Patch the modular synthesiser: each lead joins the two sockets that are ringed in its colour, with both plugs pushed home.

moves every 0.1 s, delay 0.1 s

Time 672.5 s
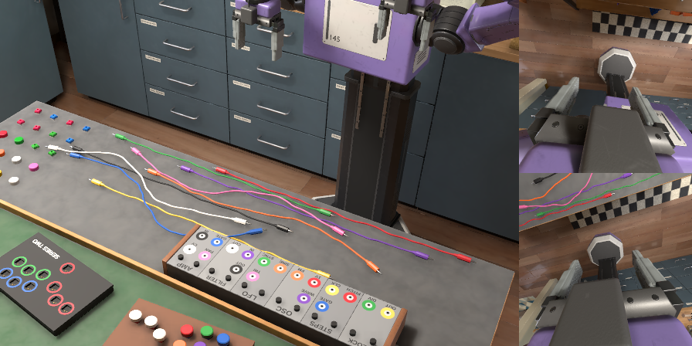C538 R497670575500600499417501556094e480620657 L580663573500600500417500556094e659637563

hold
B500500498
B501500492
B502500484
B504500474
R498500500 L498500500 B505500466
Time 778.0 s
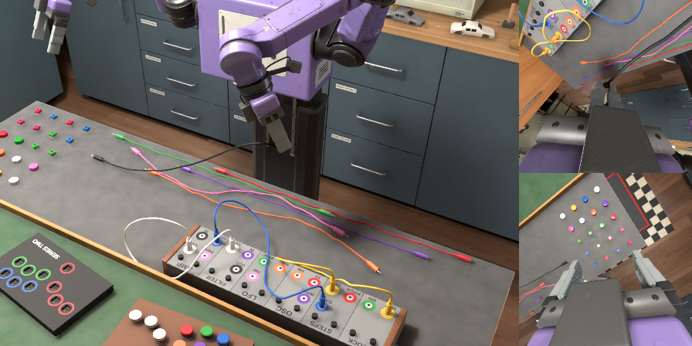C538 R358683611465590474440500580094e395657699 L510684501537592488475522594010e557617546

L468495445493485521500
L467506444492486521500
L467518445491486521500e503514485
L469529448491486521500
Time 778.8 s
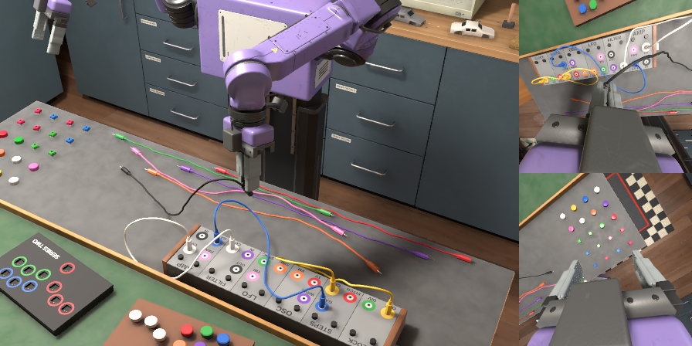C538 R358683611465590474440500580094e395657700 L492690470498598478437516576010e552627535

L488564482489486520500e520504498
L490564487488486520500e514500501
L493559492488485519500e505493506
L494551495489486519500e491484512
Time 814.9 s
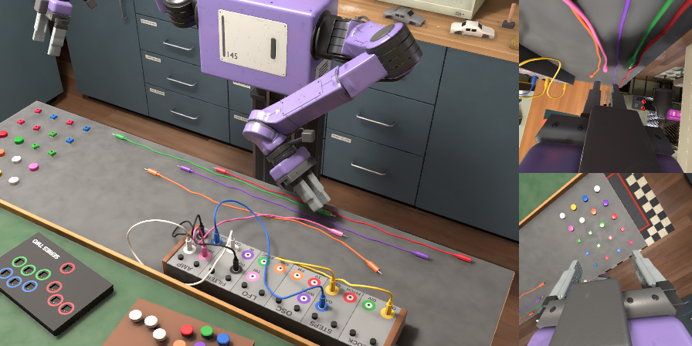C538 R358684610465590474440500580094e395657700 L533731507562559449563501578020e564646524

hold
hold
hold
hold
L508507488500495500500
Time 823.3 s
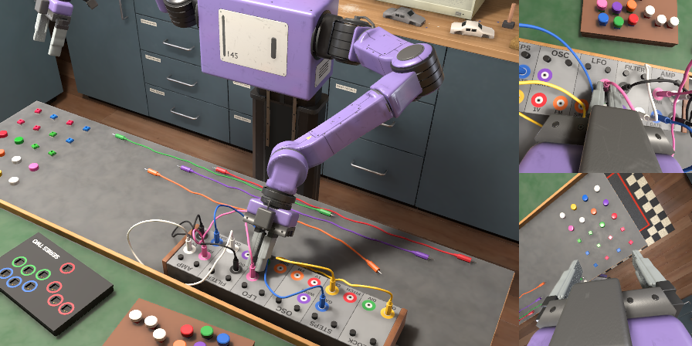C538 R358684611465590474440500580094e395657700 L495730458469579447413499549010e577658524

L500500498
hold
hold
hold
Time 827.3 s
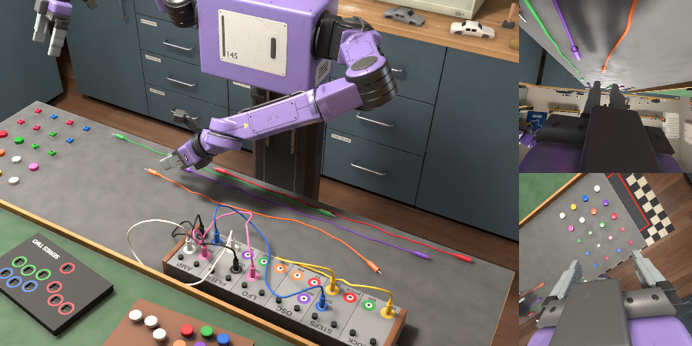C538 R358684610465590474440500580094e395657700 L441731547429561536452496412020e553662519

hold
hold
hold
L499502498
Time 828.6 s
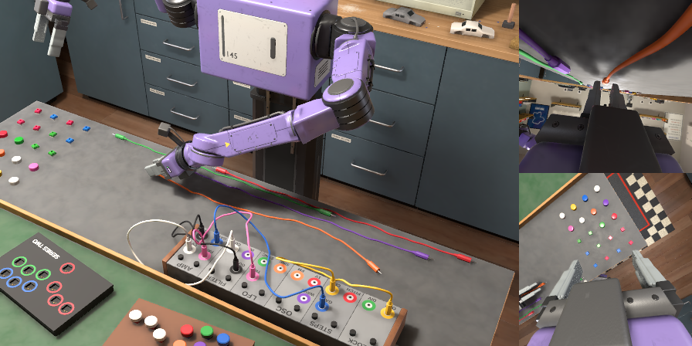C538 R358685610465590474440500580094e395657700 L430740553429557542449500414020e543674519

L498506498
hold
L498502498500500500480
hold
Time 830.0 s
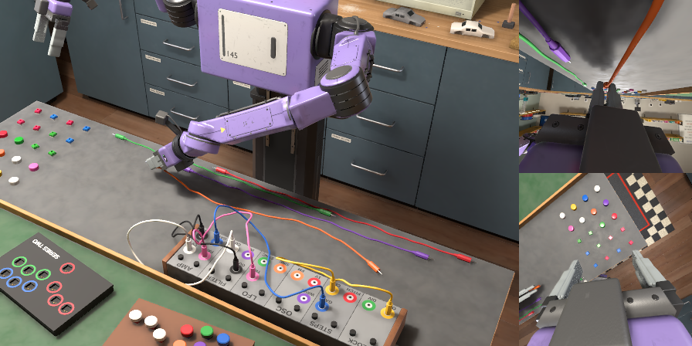C538 R358685610465590474440500580094e395657700 L431733553436565540440490420010e541665520

R500500498 L536455473482514495500
L541459469482514495500e540457512
L544464466482514494500e543466512
L547469465482513494500e545472513
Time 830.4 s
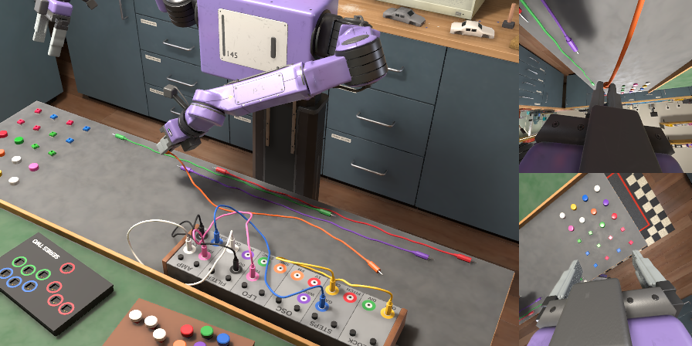C538 R358684610465590474440500580094e395657700 L441718545445576534429478433010e549650522

L549473463481513494500e547477513
L551477461481513495500
L551480460482514495500
L552482459482514494500
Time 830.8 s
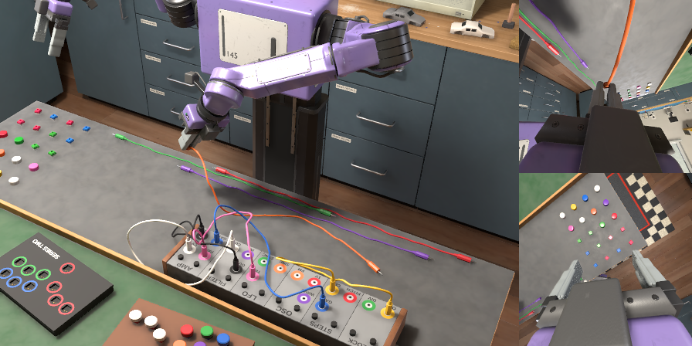C538 R358684610465590474440500580094e395657700 L457708535453585525419470450010e562644525

L551483458482514494500e546494516
L551484457482513494500e546497517
L550485456482513494500e544502516
L549486454482513494500
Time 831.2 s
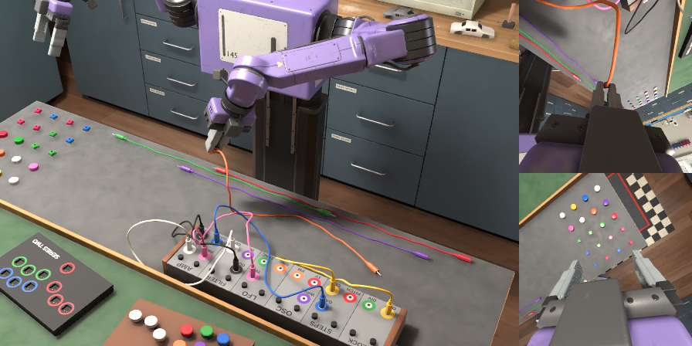C538 R358684610465590474440500580094e395657700 L474702522461591513411467469010e574642529

L548487451481513494500
L546488449481513495500
L543490446481514495500
L540491443482514495500e529513511
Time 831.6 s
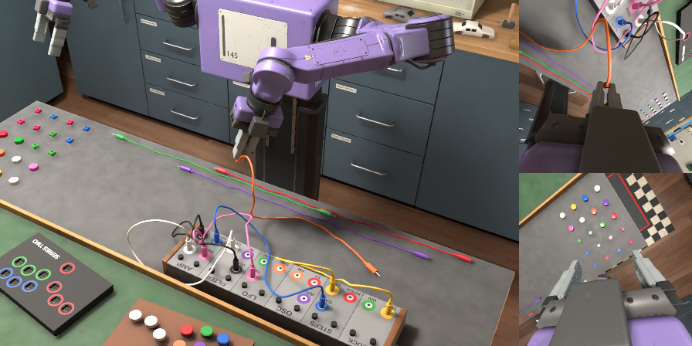C538 R358684610465590474440500580094e395657700 L489697508467595499406468489010e584643533

L535494439482513494500e522513508
L530498436482513494500
L524505435481513494500
L519515435481513495500
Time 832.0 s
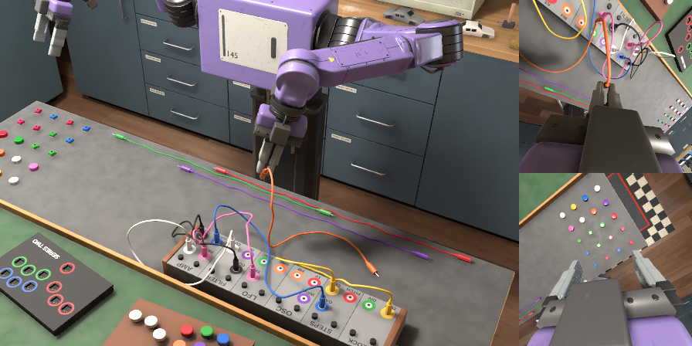C538 R358684610465590474440500580094e395657700 L501694490471595485404473509010e589647534

L515529441481513495500
L513543448481513495500
L510554460481513495500
L507559471481513495500e519527503
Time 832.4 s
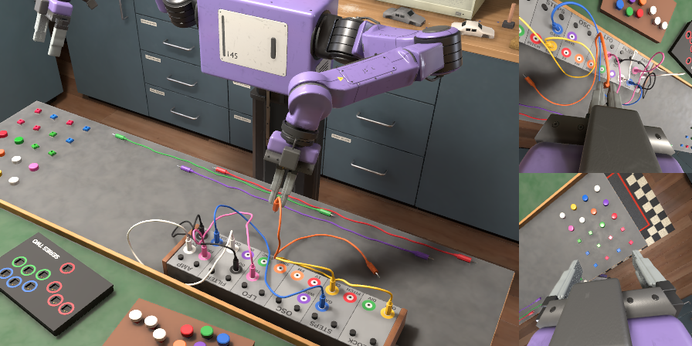C538 R358684610465590474440500580094e395657700 L507701471474592470406482528010e588651532

L504556482481514496500
L502549489482513496500
L501538494486511497500
L500528497491507498500
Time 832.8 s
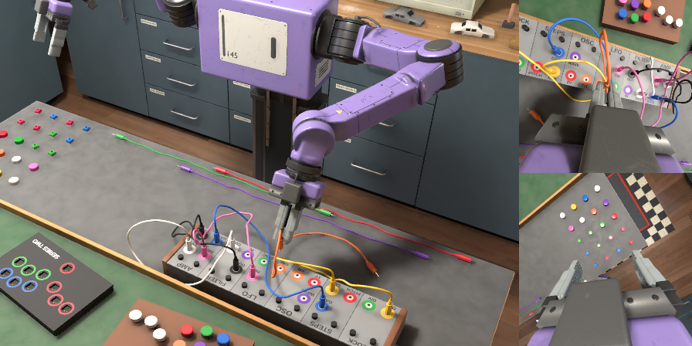C538 R358684610465590474440500580094e395657700 L509718464473585455410494544010e591658531

L499517498
hold
hold
hold
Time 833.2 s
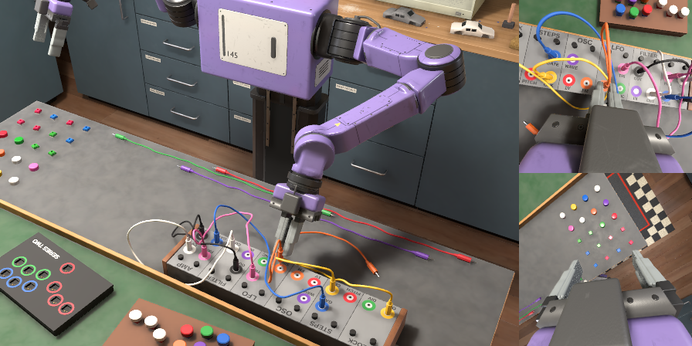C538 R358684610465590474440500580094e395657700 L509724464472582450413500549010e592660531

hold
hold
hold
L500502497
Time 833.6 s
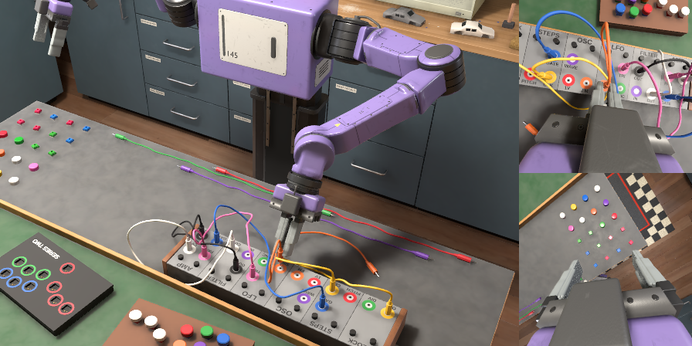C538 R358684610465590474440500580094e395657700 L509724464471582450413500549010e592661531

hold
hold
hold
L500502498
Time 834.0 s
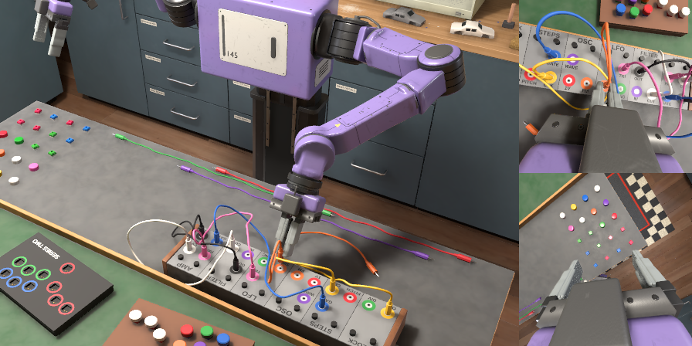C538 R358684610465590474440500580094e395657700 L509725463471582450413500549010e592661531

hold
hold
hold
hold
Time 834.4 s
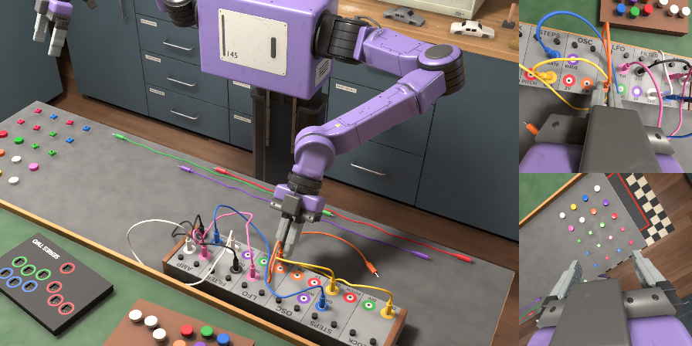C538 R358684610465590474440500580094e395657700 L509725463471582450413500549010e592661531

hold
hold
hold
L500504498
L500506498500500499500
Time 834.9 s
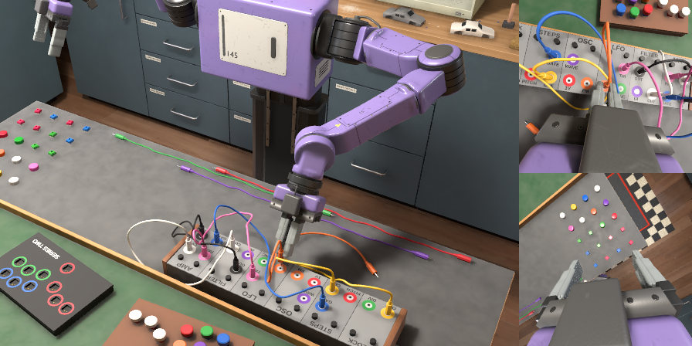C538 R358684610465590474440500580094e395657700 L509725463471582450413500549010e592661531

L500508498
L499509498
L499509498
L499509498
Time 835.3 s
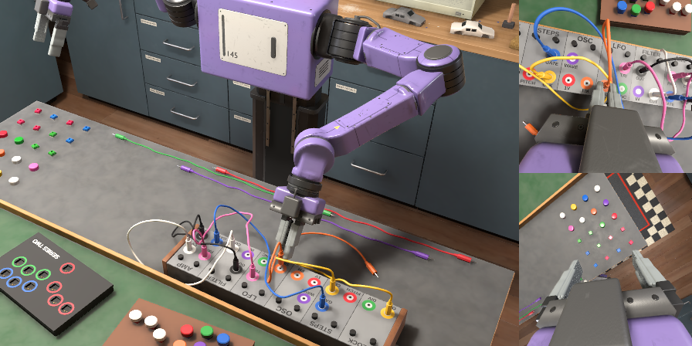C538 R358684610465590474440500580094e395657700 L509726463472582450413500549010e591661531

L500509498
L500509498500500500500
L501510498
L501511498
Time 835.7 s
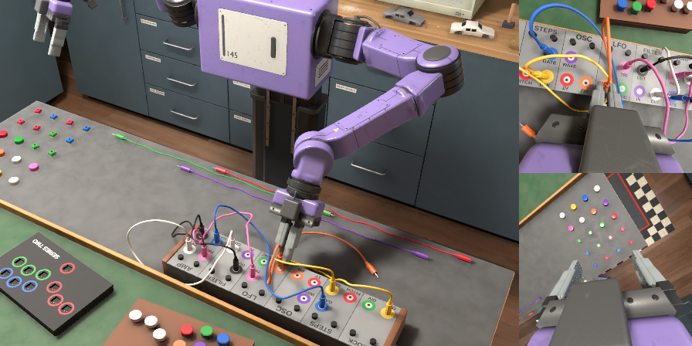C538 R358684611465590474440500580094e395657700 L509728463472582450413500550010e591661530

L501512498
L501513498
L502514499
L502516499
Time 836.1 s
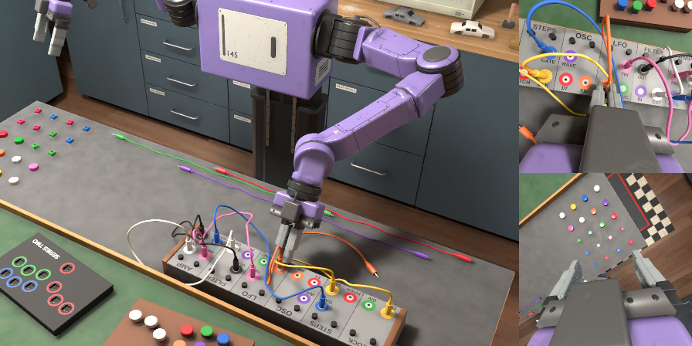C538 R358684611465590474440500580094e395657700 L509729464471581449413500550010e591662530

L502515499
L503517499
L503519499
L503522499
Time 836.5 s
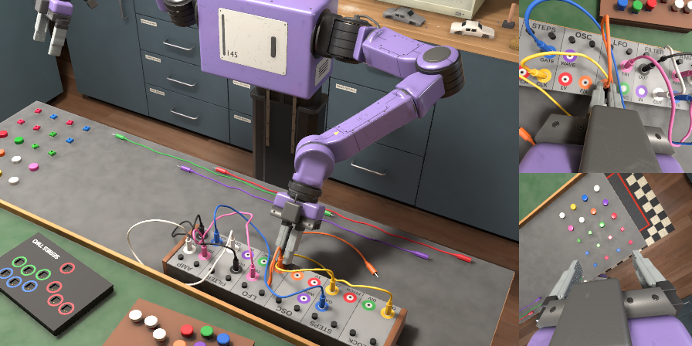C538 R358684611465590473440500580094e395657700 L509730464470580448413500550010e591662530

L504524499
L504526500
L504529500
L504531500
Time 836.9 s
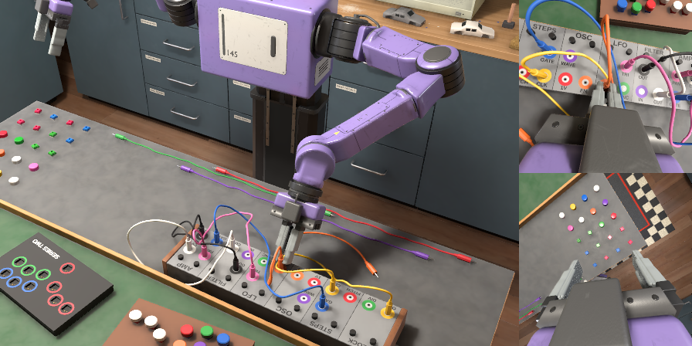C538 R358684611465590473440501580094e395657700 L509730464470579447413500549010e592662531

R500501493 L499505495501500500500
hold
R500501493
hold
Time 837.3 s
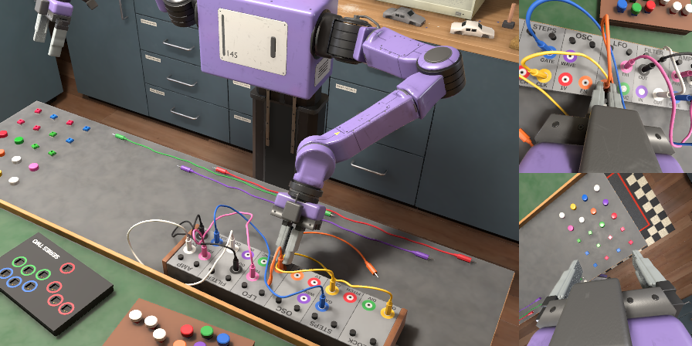C538 R358685610465590474440500580094e395657700 L509730463469579447413500550010e592662531

hold
hold
L500503497
L500501498
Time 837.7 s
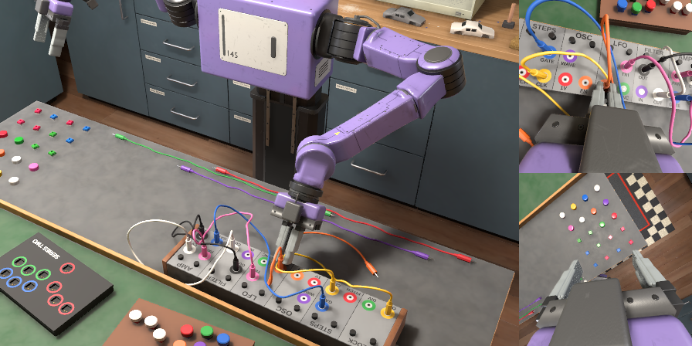C538 R358685611465590474440500580094e395657700 L509730463470579447413500549010e592662531

hold
hold
hold
L499500498500500500510
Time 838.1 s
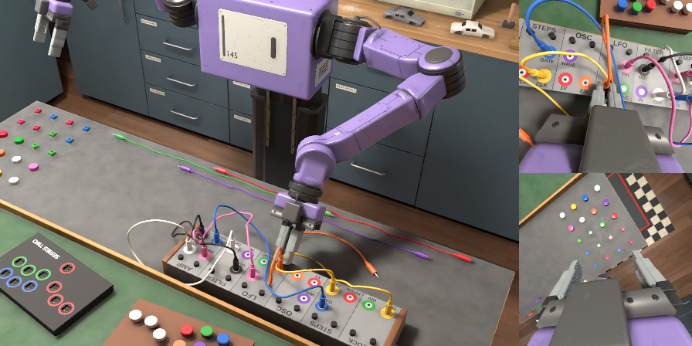C538 R358685610465590474440500580094e395657700 L509730463470579447413500549010e592662531

R499501498
hold
hold
L500502499500501499500
L503496503500505494500
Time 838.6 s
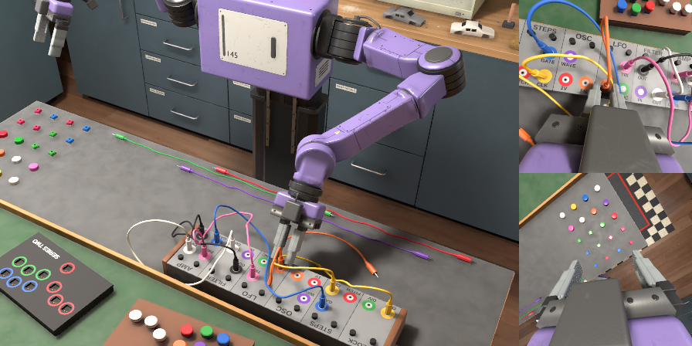C538 R358685610465590474440500580094e395657700 L509729463470579447413500549020e592662531

L507489507499510488500
L510483510499514483500
L511481512499516480500
L511481512500517480500
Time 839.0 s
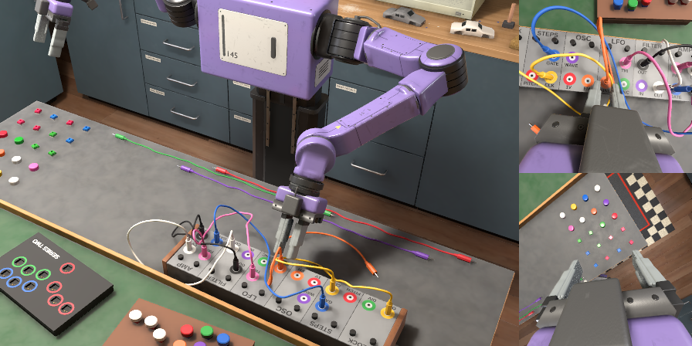C538 R358685610465590474440500580094e395657700 L511726466473582449418508557020e593660532

L512481512500517480500
L513481511500517480500
L514481512500517480500
L514481512499517479500
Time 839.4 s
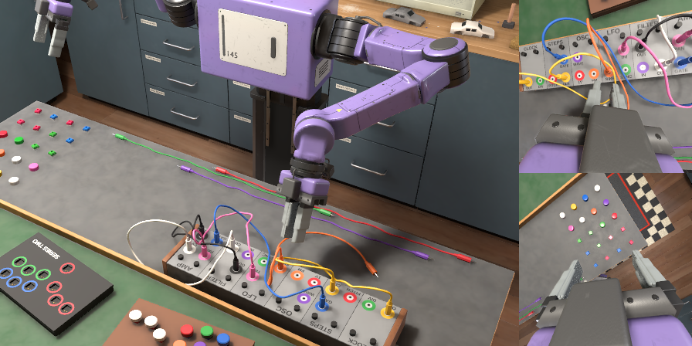C538 R358685610465590474440500580094e395657700 L515719470482586453434525571020e594657534

L515482512499516479500e514498511
L515483511499516480500
L517484511500516480500
L518486511500517480500
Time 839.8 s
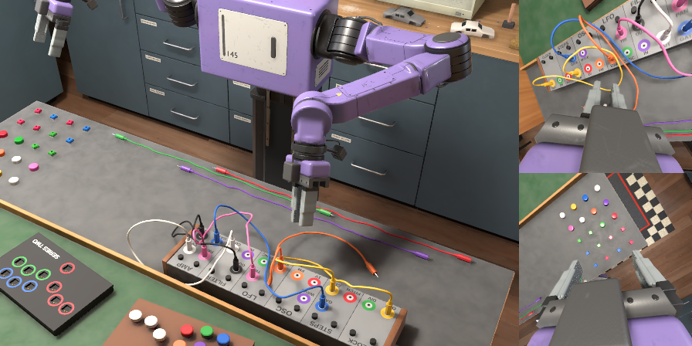C538 R358685610465590474440500580094e395657700 L520713475493588454455539581020e595655535

L520487511500517480500
L521489510499517480500
L522491509499516480500
L523495508499516480500
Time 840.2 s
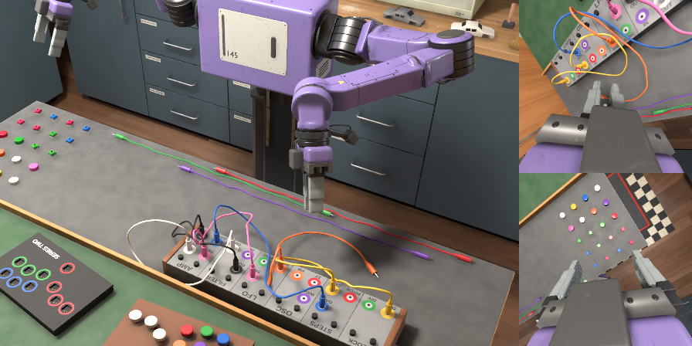C538 R358685610465590474440500580094e395657700 L526708479504588453481546587020e598654537

L524498506499516480500
L525502505499516480500
L525505503500516479500
L525508502500516479500
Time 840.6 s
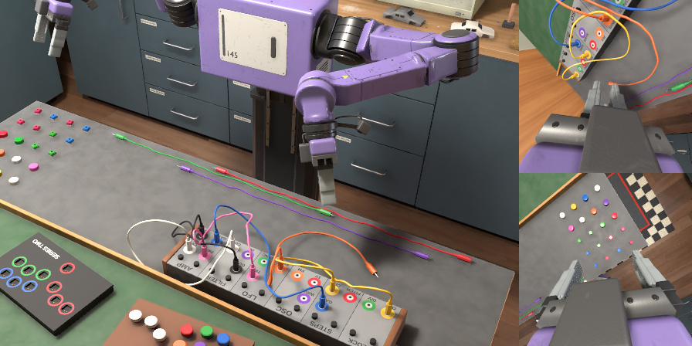C538 R358685610465590474440500580094e395657700 L534706482514586450507549587020e601656539

L523510501500517480500
L522513501499517480500
L520516500499517480500
L518519499499516480500
